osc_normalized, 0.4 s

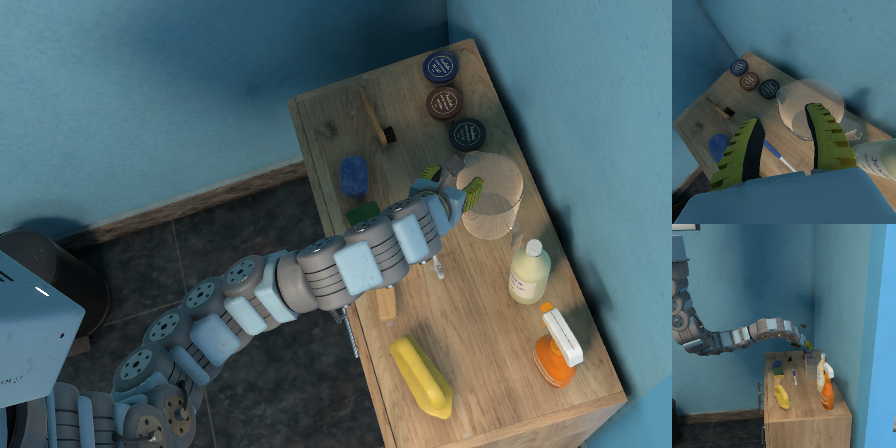R 695 324 204, 47 56 -68, 78 -63 3, 56. Base. Camera 548 -215 1375, -5 41 -91, 95 -25 -17

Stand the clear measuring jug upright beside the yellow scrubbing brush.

[0.001, -0.020, -0.054, 0.053, 0.009, -0.040, -0.19, 0.000, 0.000, 0.000]
